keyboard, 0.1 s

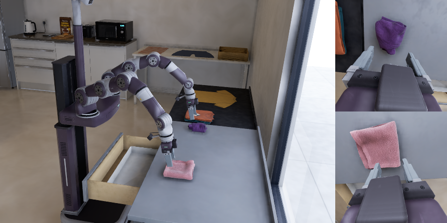R 45 810 1377, 19 98 4, -16 7 -98, 62. L 201 796 1959, 20 98 -4, -21 0 -98, 94. Base. Camera 1723, 1 37 93, 100 -4 0

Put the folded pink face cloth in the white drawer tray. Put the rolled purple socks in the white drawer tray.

R> d9 f11 s4 i1 L> d5 f11
